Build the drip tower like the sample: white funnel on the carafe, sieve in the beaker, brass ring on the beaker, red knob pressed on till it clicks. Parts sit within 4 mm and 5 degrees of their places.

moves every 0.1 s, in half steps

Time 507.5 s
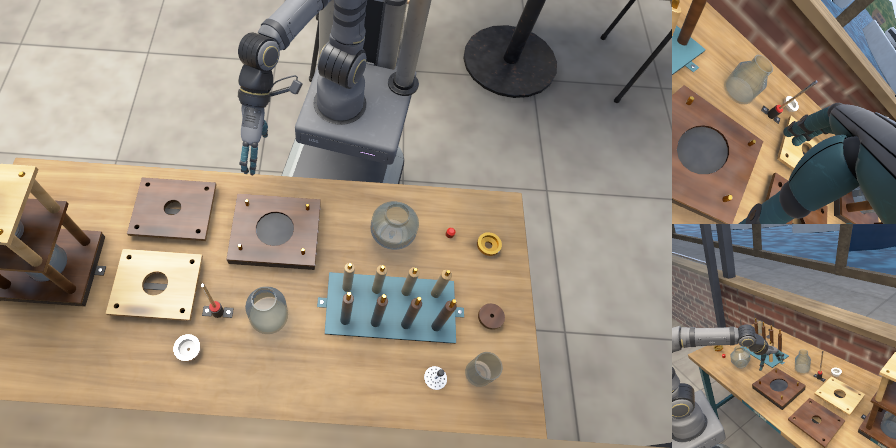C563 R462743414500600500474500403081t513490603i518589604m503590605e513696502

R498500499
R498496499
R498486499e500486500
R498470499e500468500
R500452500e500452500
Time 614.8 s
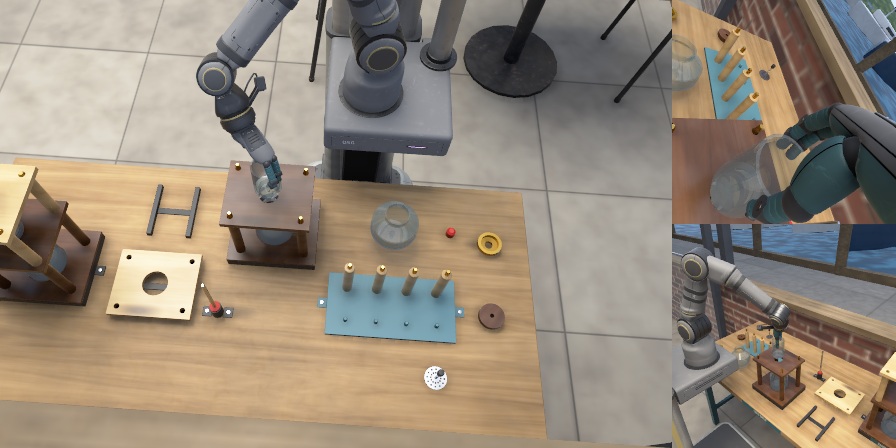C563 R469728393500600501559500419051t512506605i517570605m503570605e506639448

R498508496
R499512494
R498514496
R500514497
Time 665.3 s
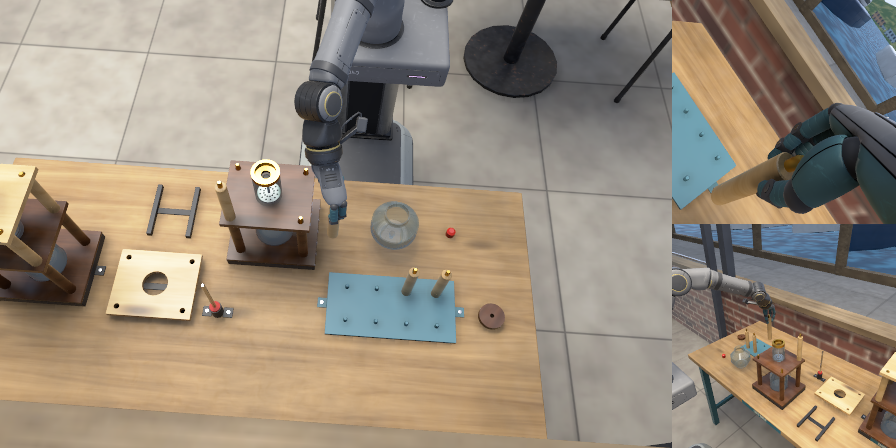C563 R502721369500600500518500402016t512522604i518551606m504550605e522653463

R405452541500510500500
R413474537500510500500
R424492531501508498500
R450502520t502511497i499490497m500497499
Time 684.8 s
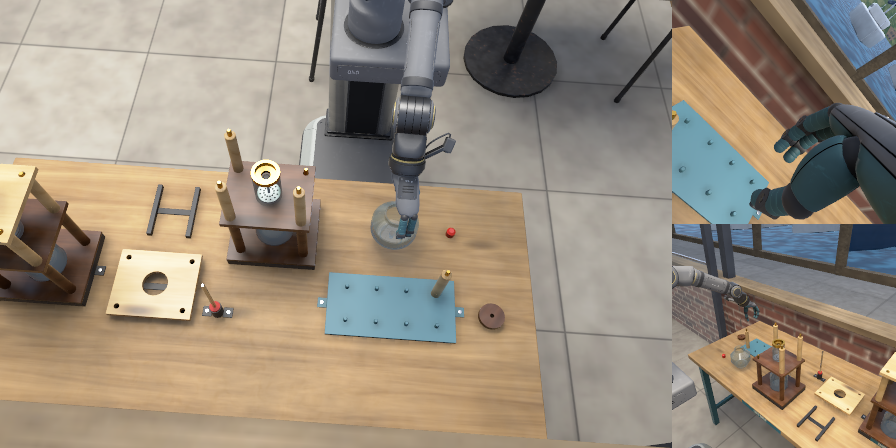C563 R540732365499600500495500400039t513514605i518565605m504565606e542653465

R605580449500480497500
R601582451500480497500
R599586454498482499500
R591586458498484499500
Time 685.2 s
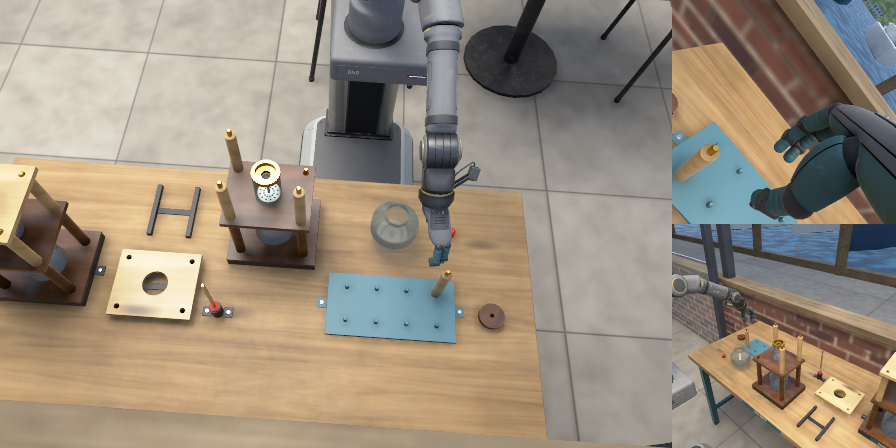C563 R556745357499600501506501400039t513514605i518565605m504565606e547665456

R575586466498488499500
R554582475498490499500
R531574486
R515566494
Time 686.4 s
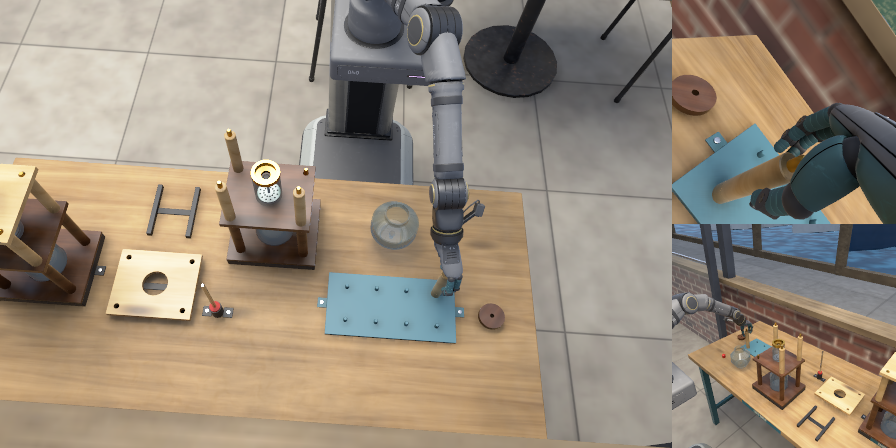C563 R566772353500600500512500401039t513514605i518565605m504565606e550687447

hold
hold
hold
hold
R496498502
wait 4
Rt500506500i500495500m500494500
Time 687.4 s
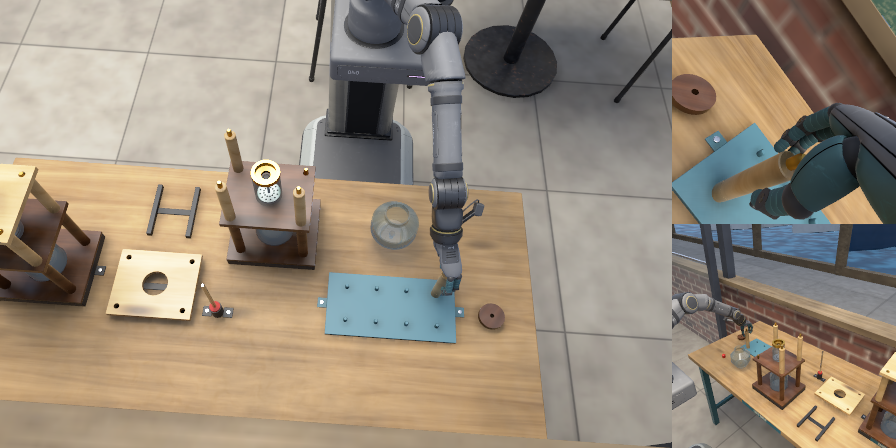C563 R565772353500600500512500401039t513514605i518565605m504565606e550687447

hold
Rt500506500i500495500m500494500
Rt500505500i500495500m500494500
Rt500505500i500495500m500494500
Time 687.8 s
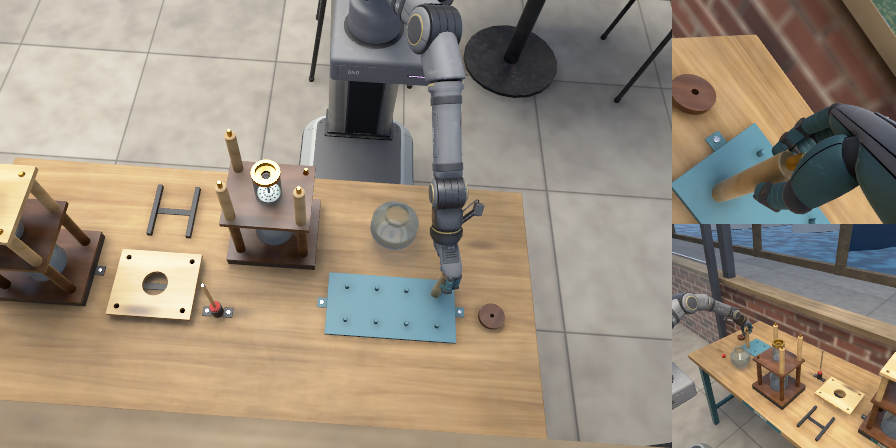C563 R565772353500600500512500401026t513520605i518559605m504558606e550687447

Rt499505500i500495500m500494500
Rt499505500i500495500m500494500
Rt499500500i500495500m500499500
Rt500504499i500498500m500498499
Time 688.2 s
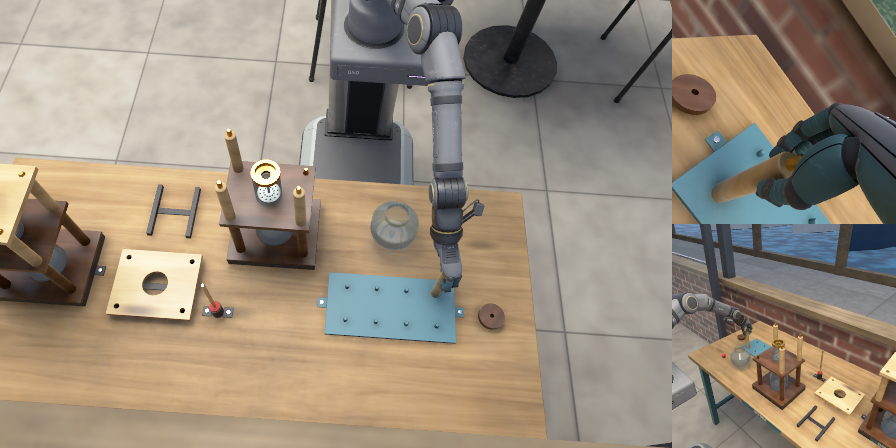C563 R565772353500600500512500401018t512523605i518554606m504553606e550686447

Rt501511497i499496498m500496498
Rt502517495i499493497m500494497
Rt501513496i499494498m500495498
Ri500493498
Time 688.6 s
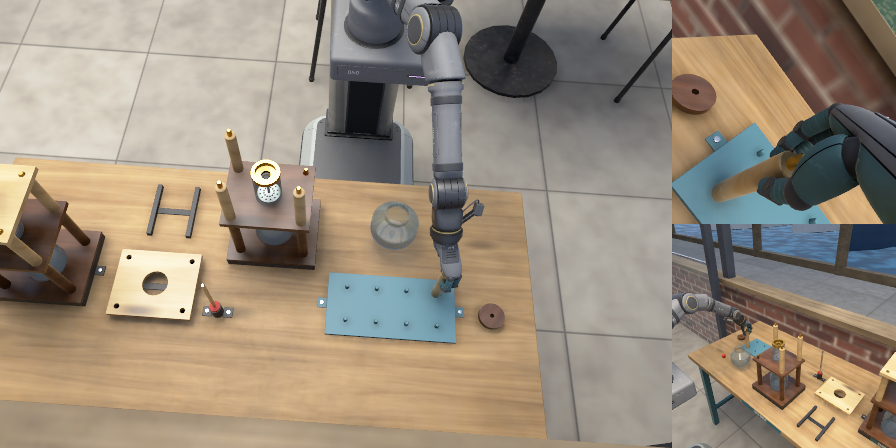C563 R565772353500600500512500401016t513525604i518554605m504553605e550687447

hold
R500490500
R500476500
R499462502
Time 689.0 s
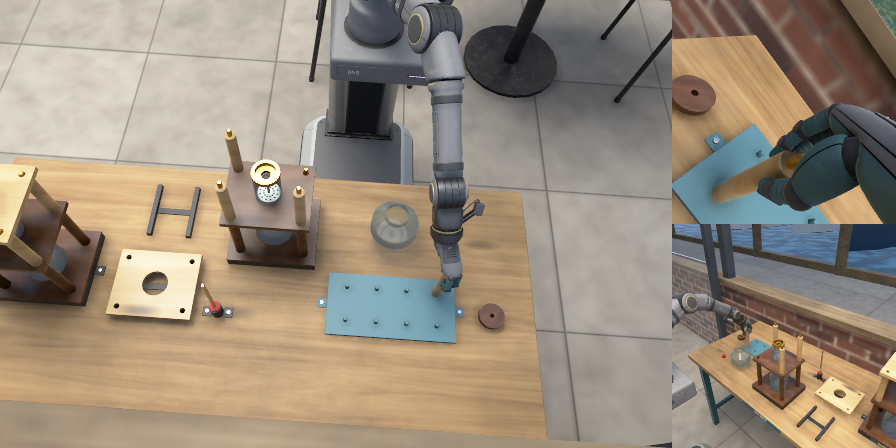C563 R566771353500600500512500401016t513525604i518554605m504553606e550686447

R496454502
R488446506
R476440512500498500500
R456432525500496500500
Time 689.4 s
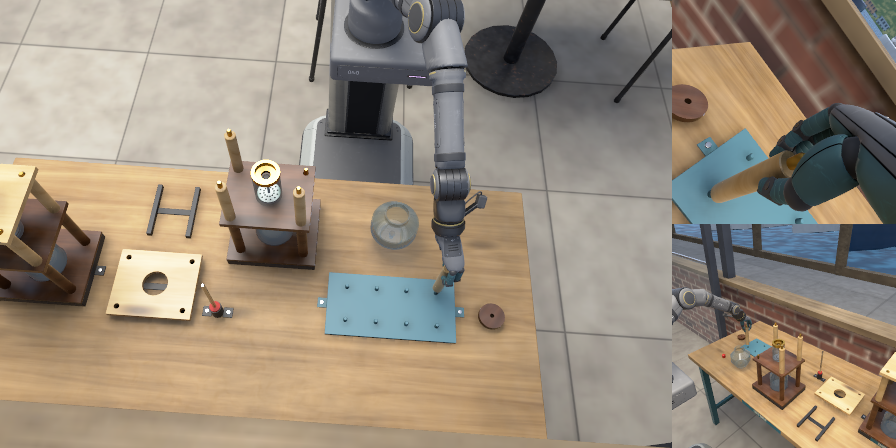C563 R564763354500600500512500401016t513525604i518554605m504553606e550680449

R433424540501494498500
R416418552503492500500
R402416562503490500500t501513497i499492498
R397416565502488501500t501514496i499491497m500494498
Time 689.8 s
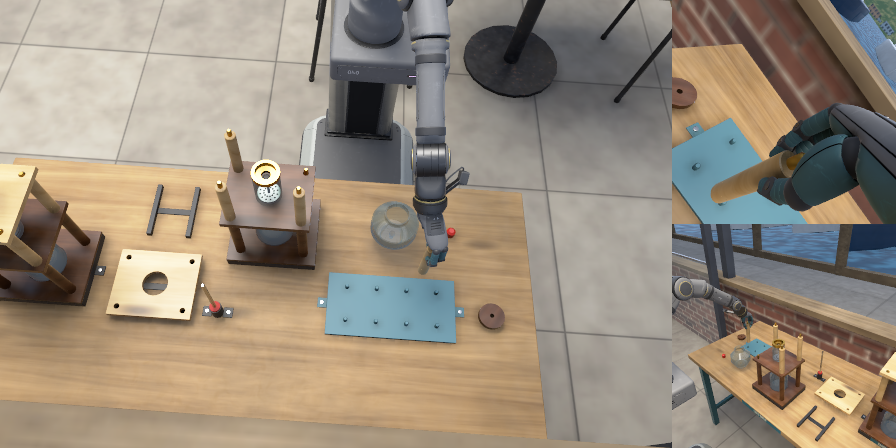C563 R553751361500600500515500401016t513525604i518554605m504553606e540664454

R393418567500486500500t501516495i499490497
R393420567500486500500
R390424568500484500500
R389426569502484501500e433446573
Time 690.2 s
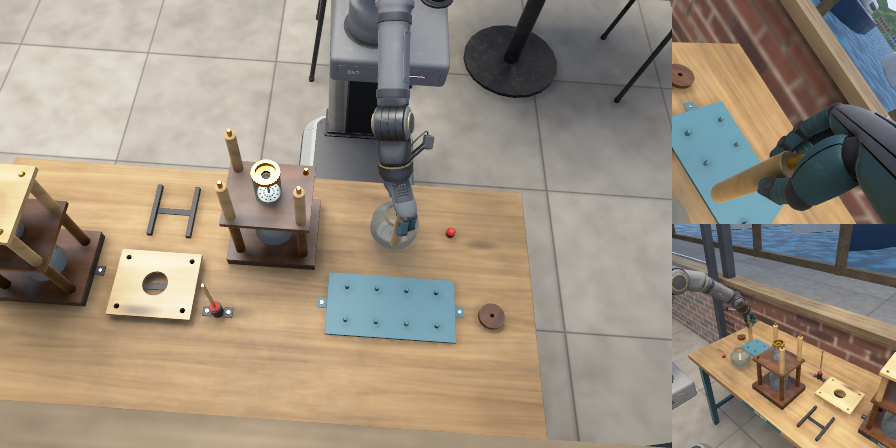C563 R536738372500600500523500403016t513525604i518554605m503553606e526651464

R387428571503484500500e445454574
R389430572503484500500e458460573
R388432574501484498500e466466569
R387436575501484498500
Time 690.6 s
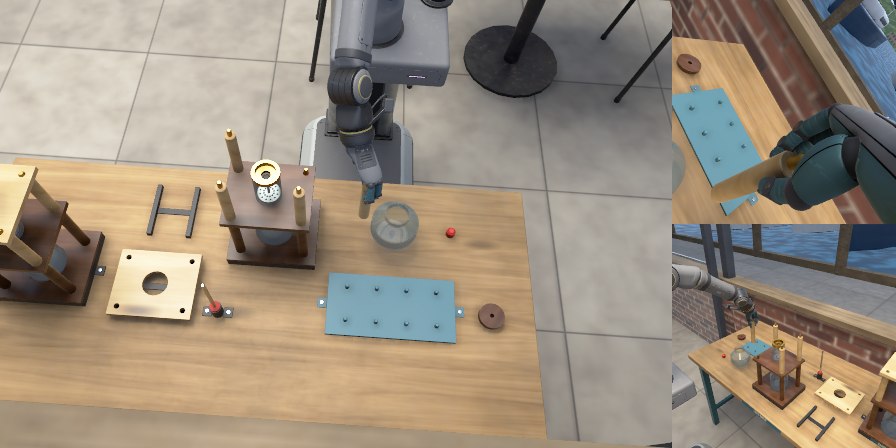C563 R518727384500600500531500405016t513525604i518554605m503553606e518644476

R385442577501484498500
R387450578501484498500
R391460579500486500500
R402474574500486500500
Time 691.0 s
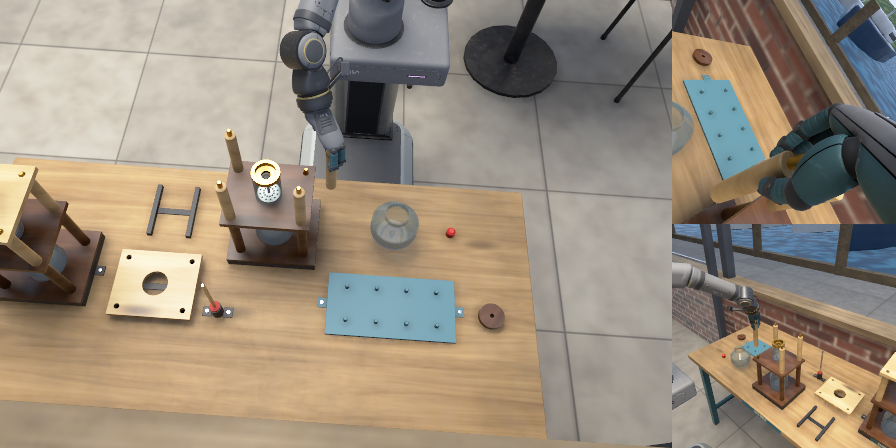C563 R500718396500600500539500408016t513525604i518554605m503553606e515641485

R418488566500488500500
R441498549t501513496i499492497
R467502528t501511497i499493498m500495498
R486502512503498500500
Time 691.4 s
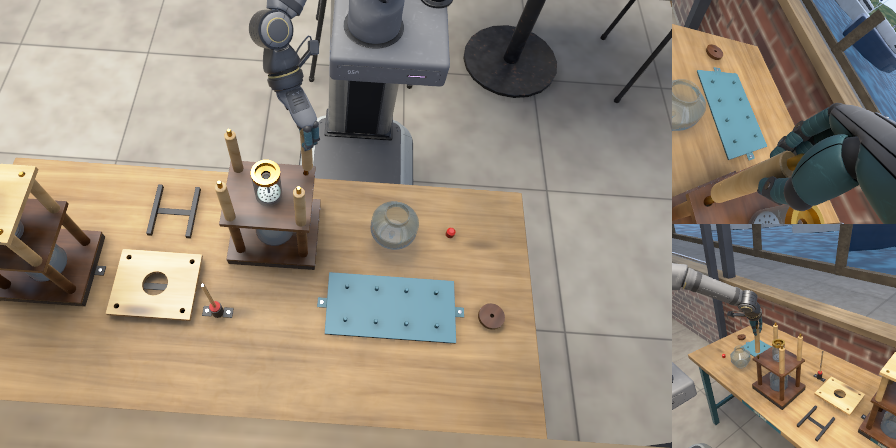C563 R489717406500600500544500410016t513525604i517554605m503553606e513640489

Ri500493498
hold
hold
hold
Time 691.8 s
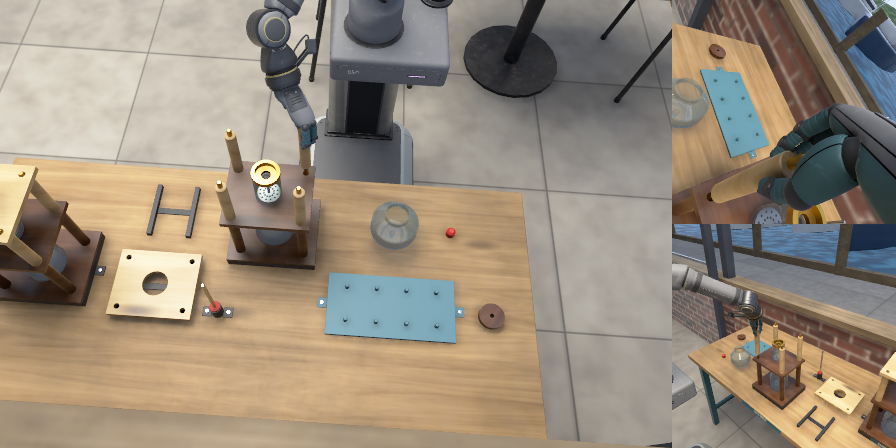C563 R489717406500600501545501411016t513525604i518554605m503552606e513640488

hold
R501500498
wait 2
R501504498497500500500
R500508500
R500512500496500502500
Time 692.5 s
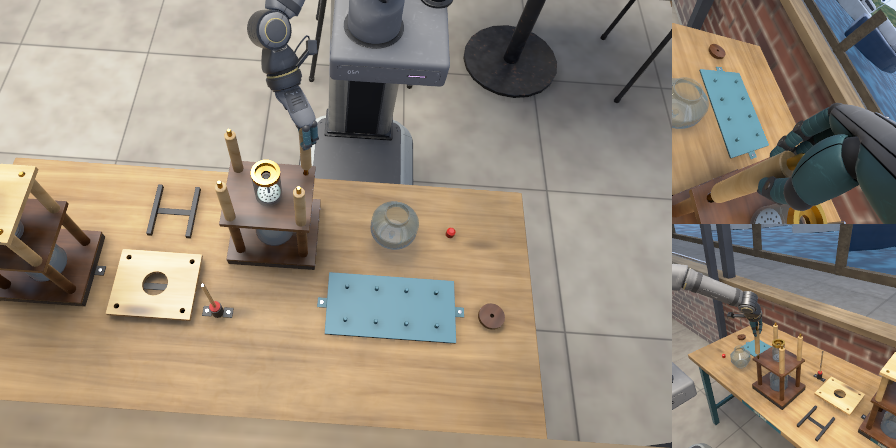C563 R489718406500600500545500411016t513525604i518554605m503552606e513640488

R500512500496500502500
R500514500
R500514500t500511497
R500516500498500499500
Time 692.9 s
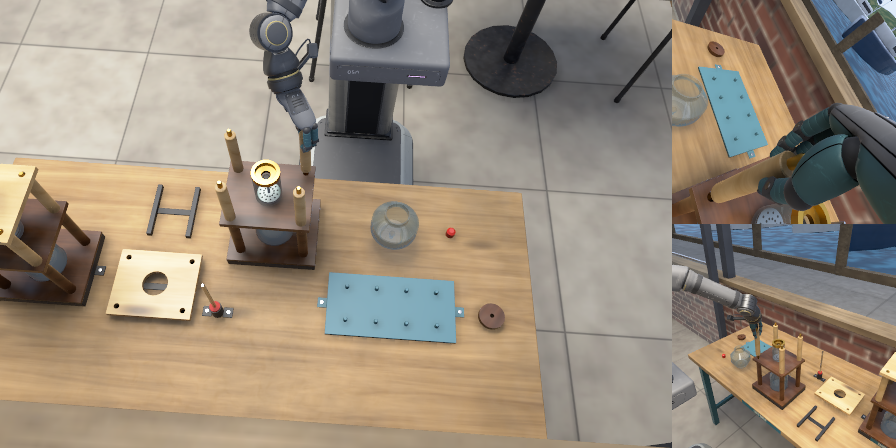C563 R489720406499600498545499411016t513525604i518554605m503552606e513640488

R500514500
R500514500
R498514499
R498516499
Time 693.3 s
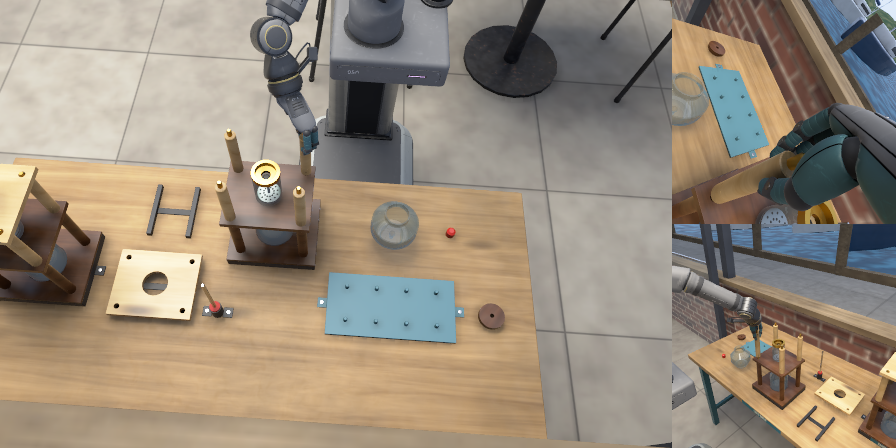C563 R489722406500600498545498411016t512525604i518554605m503553606e512641488

R498516499
R500516500
R500512500
R500508500
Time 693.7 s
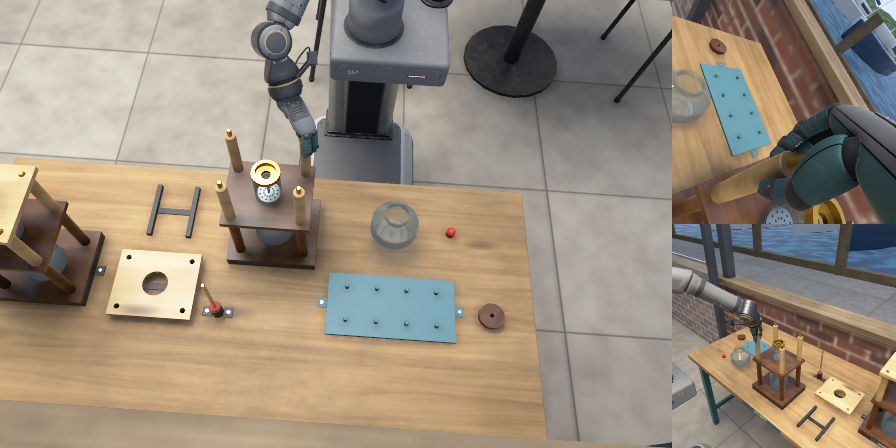C563 R489725406500600498545498411016t512525604i518554605m503553606e511641487

hold
Rt500513497i499492498m501495498
R498500499t500514495i499491497m501494497
Rt500515495i500490497
hold
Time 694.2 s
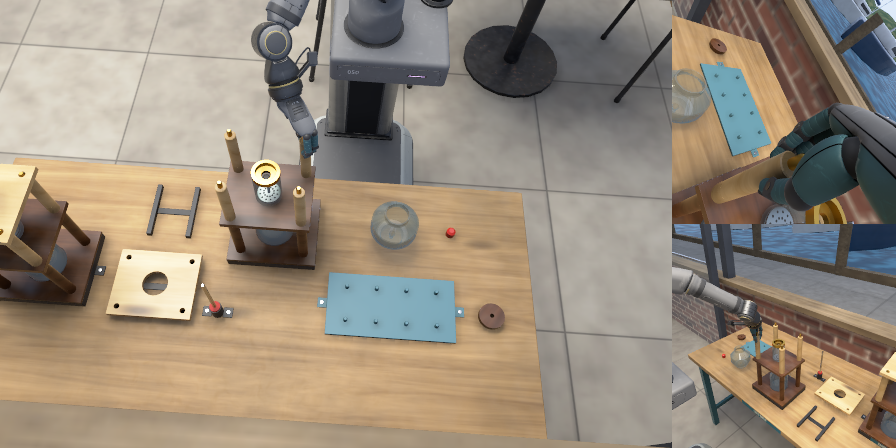C563 R489725406500600498545498411016t512525604i517554605m503552605e511641487

hold
Rt501515496i499491497
hold
Rt502513496i499492497m500495498
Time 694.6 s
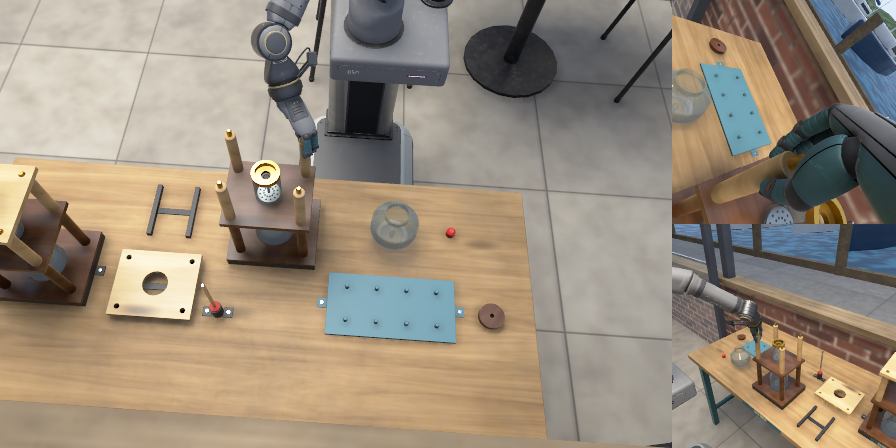C563 R489725406500600498545498411016t511525604i518553605m504553605e511641487

Rt501505498i500497499m500498499
Rt500500499i501500500m500501500
Rt500499500i500501500m500501500
Rt500499500i500502500m500502500
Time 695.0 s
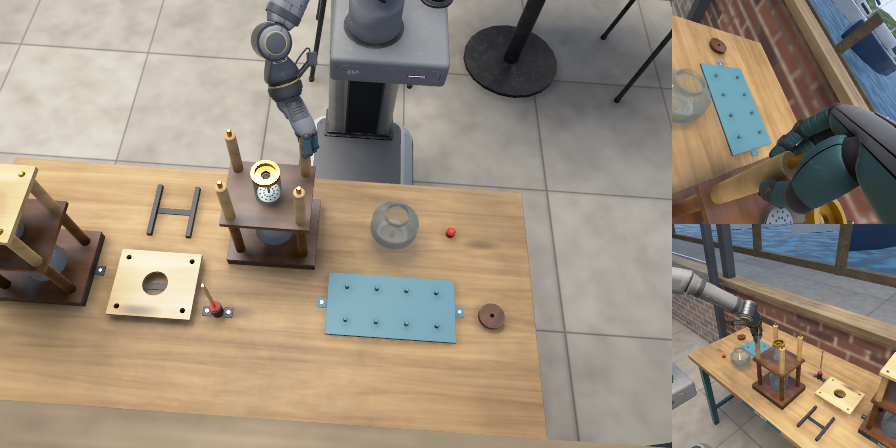C563 R489725406500600498545498411019t511523604i519555605m503554605e511641487

Rt500498500i500503500m500502500
Rt500496500i500505500m500505500
Rt501495500i500505500m500506500
hold
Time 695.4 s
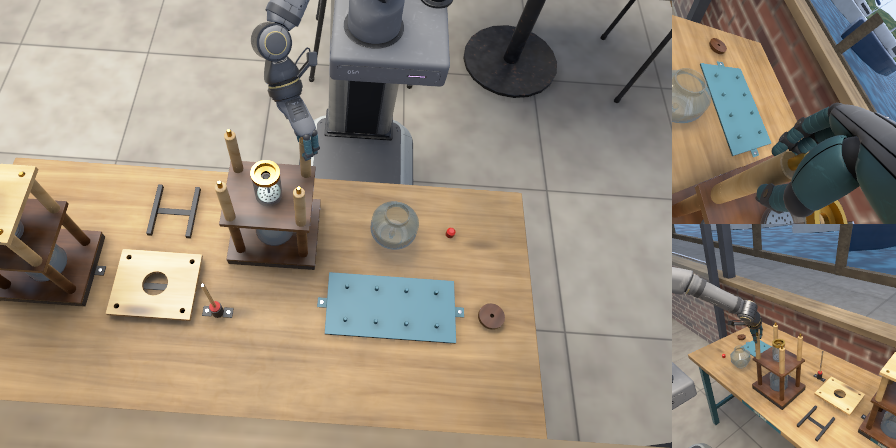C563 R489725406500600498545498411028t511519604i518560605m503560605e511641487

hold
hold
Rt501500500i499500500
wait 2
R500474500t500495501i500505501m500505500
R500446500t500489501i500511501m500511500
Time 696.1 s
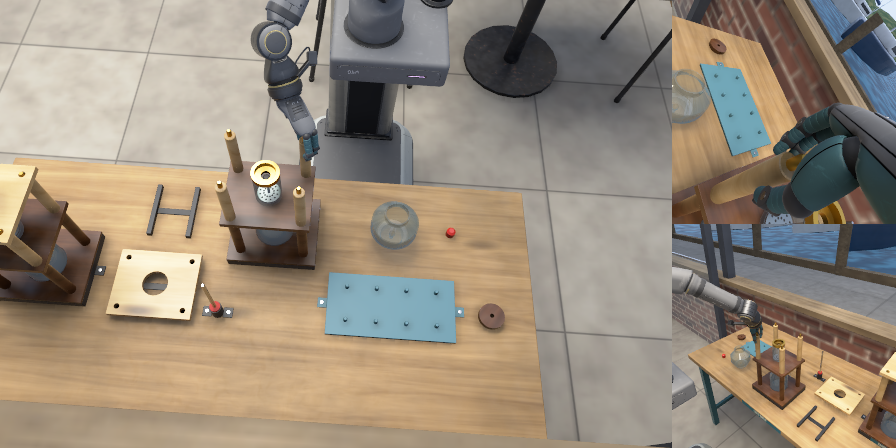C563 R489724406500600498545498411036t512515605i518564606m503564605e511641487

R500424500t500485500i500515500m500515500
R500418500t500487500i500513500m500513500
R501424498
R501436498
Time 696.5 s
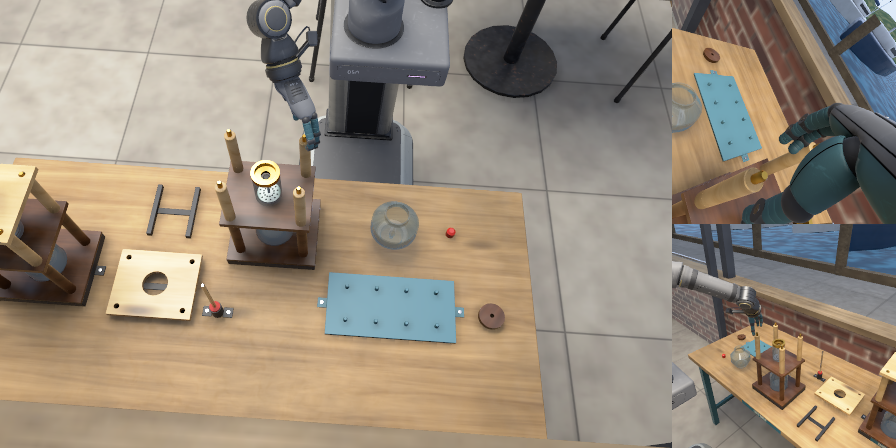C563 R489711406500600497545498411065t512501605i518579606m503578606e515639491

R501458498
hold
R498492499
hold
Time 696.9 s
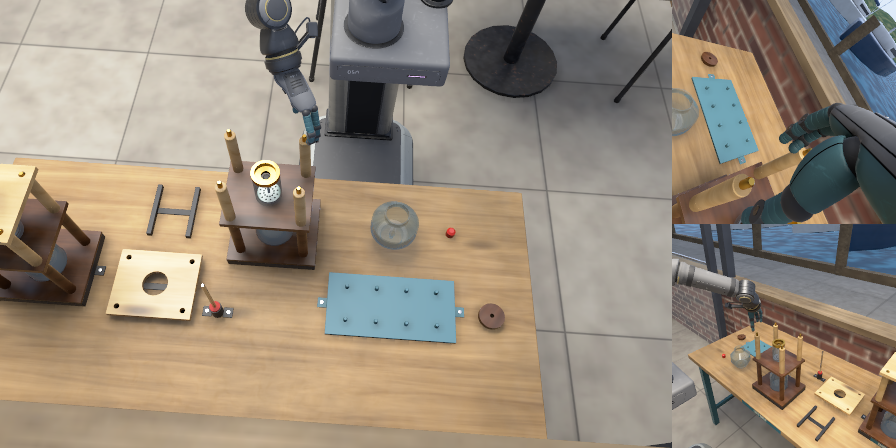C563 R489707406500600498545498411066t512500605i518579606m503579606e516639492

hold
hold
B500498500
B500492500
B500482500
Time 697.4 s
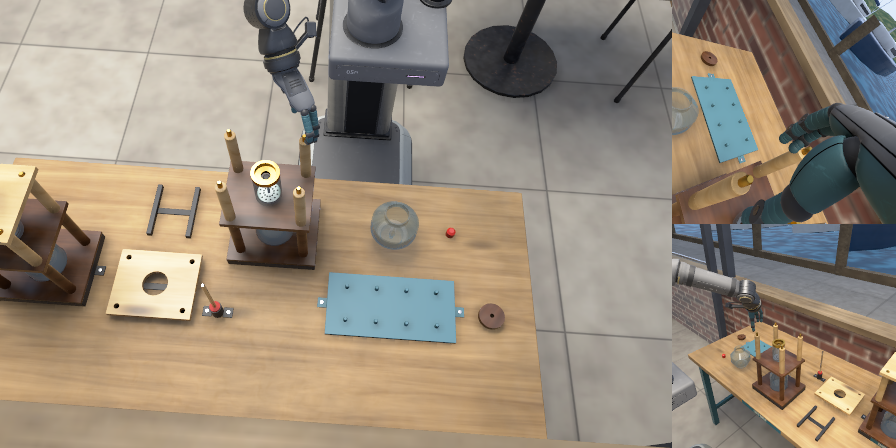C563 R488707406500600498545498411066t512500605i518579606m503579606e515639492

B500471500
B500462500
B499453500
B499446500
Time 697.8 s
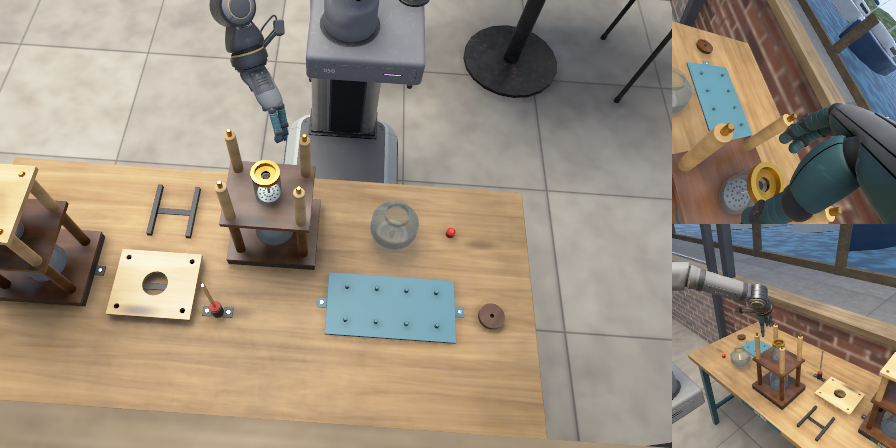C563 R471707407500600498545498411066t512500605i518579606m503579606e501639493

B499439500
B500433500
B500429500
B500426500
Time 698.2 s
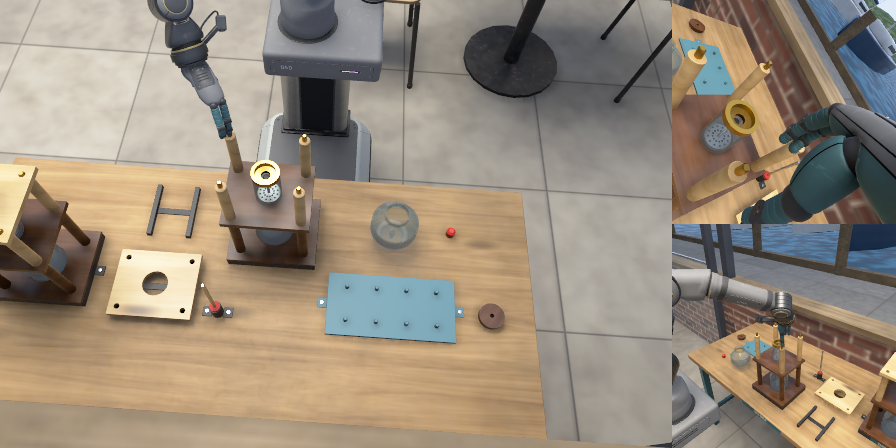C563 R444707409500600498545498411066t512500605i518579606m503579606e475639494

B499425500
B499425500
B499426500
B500429500
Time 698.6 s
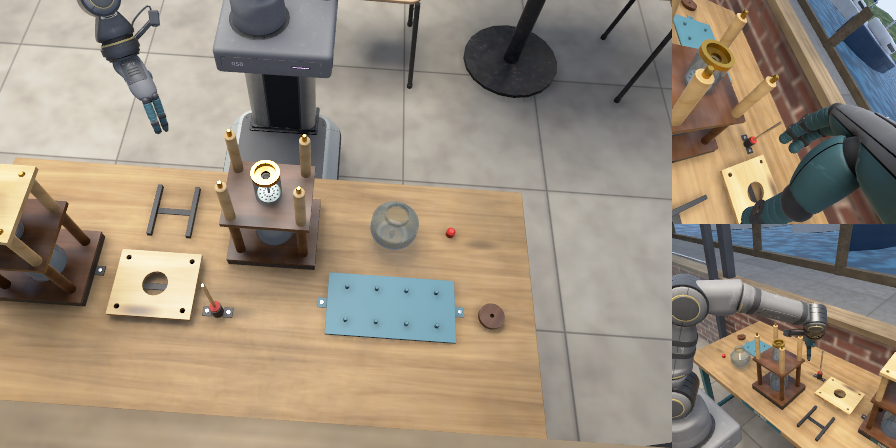C563 R414707411500600498545498411066t512500605i518579606m503579606e445639496

B500433500
B500439500
B499445500
B499453500
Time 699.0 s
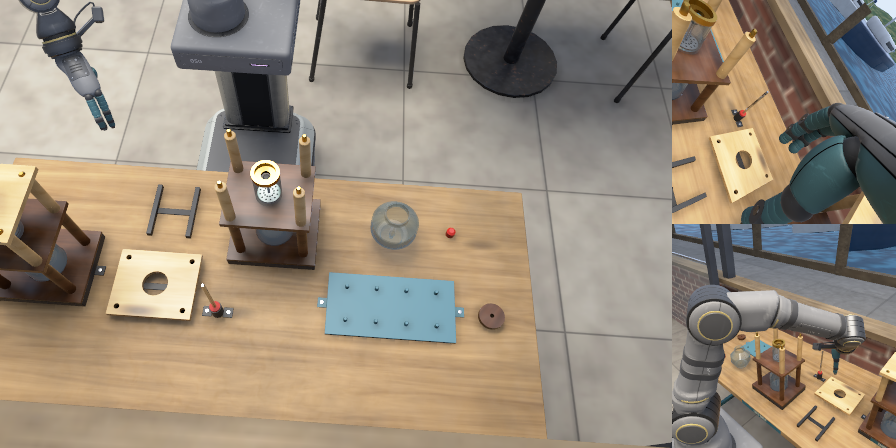C563 R390707413500600498545498411066t512500605i518579606m503579606e420639498

B500461500
B500470500
B500480500
B500491500
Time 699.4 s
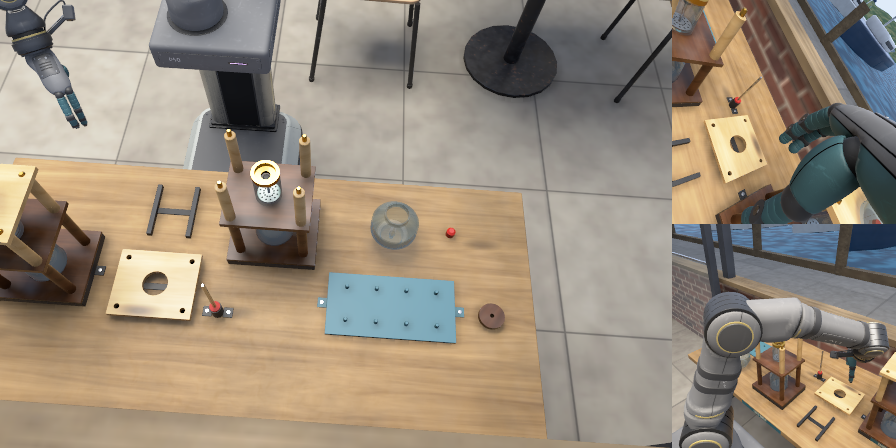C563 R379707413500600498545498411066t512500605i518579606m503579606e407639499

hold
hold
R510530483500506500500 B500500500
R517560468500512500500
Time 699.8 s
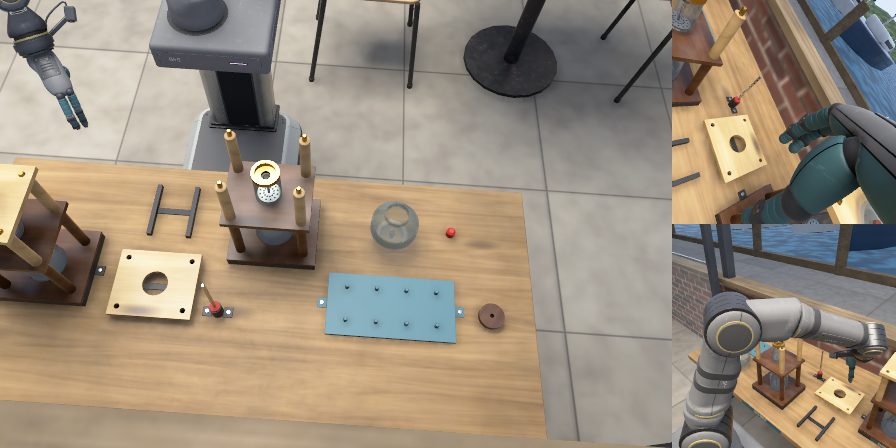C563 R380709412500600498544498410066t512500605i518579606m503579606e406639499

R527594448500518500500
R534610438502520501500
R537618433502522501500
R537620433500522500500
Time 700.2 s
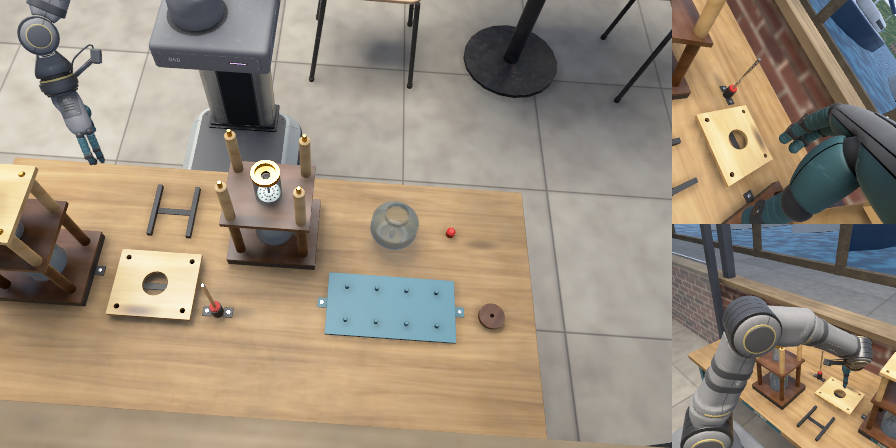C563 R385726403500600499533499406066t512500605i518579606m503579606e403642491

R537622433500524500500
R537622433500524500500
R537622433500524500500
R537622433500524500500
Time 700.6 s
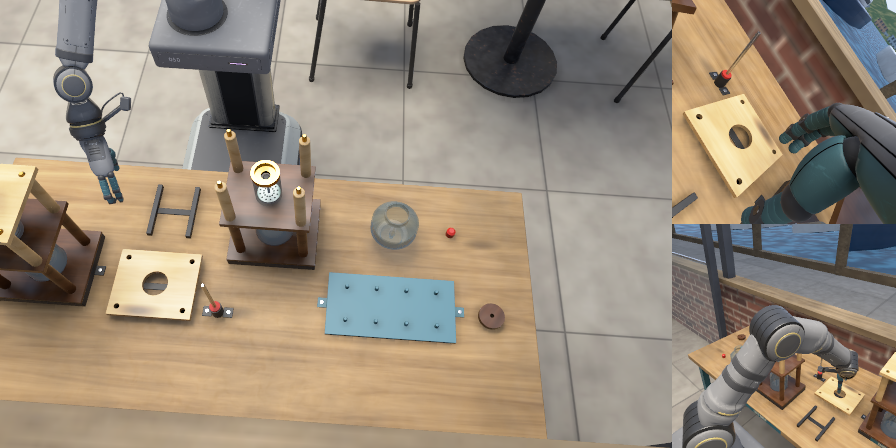C563 R391746392500600499521499402066t512500605i518579606m503579606e399650479

R537622433500522500500
R536622432500522500500
R536622432500524500500
R536620432500524500500
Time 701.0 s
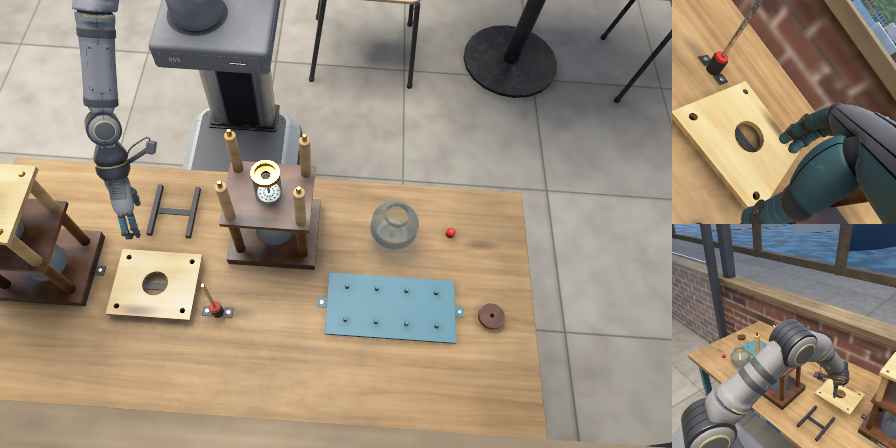C563 R397766381500600500508500400066t512500605i518579606m503579606e399663465

R536616435499522502500
R533608439499520502500
R527594448499518502500
R522574457500516500500
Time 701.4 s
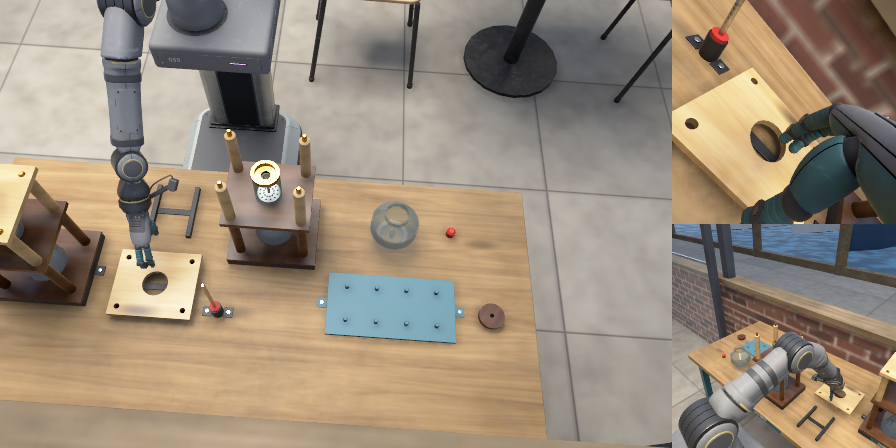C563 R402783372500600501497501400066t512500605i518579606m503579606e406679454

R514548471
hold
hold
hold
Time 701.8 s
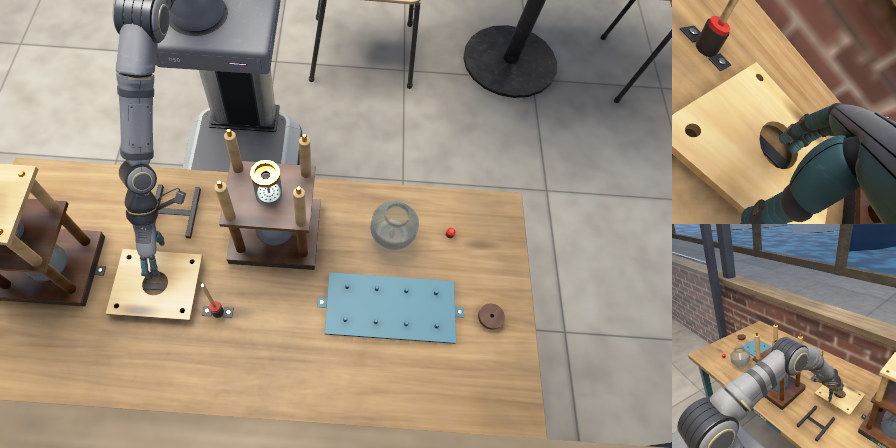C563 R403787369500600501494501400066t512500605i518579606m503579606e411686451

R500498500
hold
hold
hold
R499498502
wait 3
R497516500
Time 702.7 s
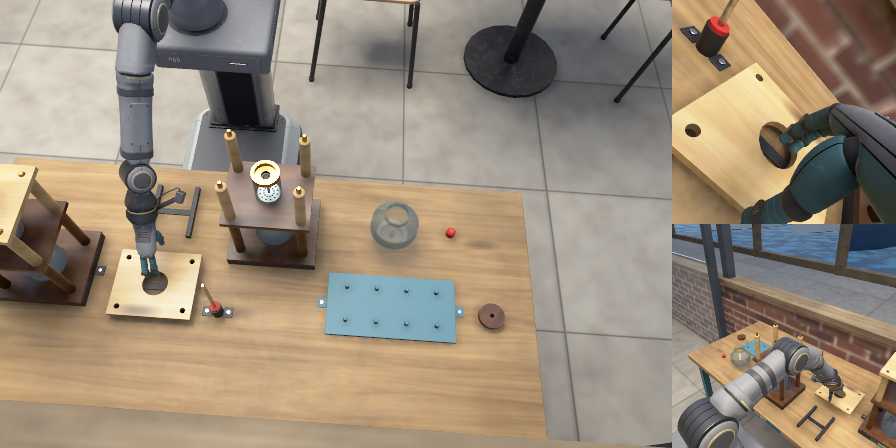C563 R403787369500600500494500400066t512500605i518579606m503579606e410686451

R496532499497500500500
R496544499
R496540499
R498528499
